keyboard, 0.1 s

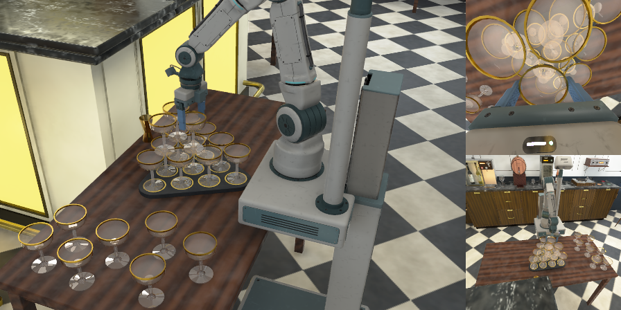R -123 774 1412, 0 100 0, 56 1 83, 88. Base. Camera 1015, 1 54 84, 100 -1 0

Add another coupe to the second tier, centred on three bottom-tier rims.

> z10
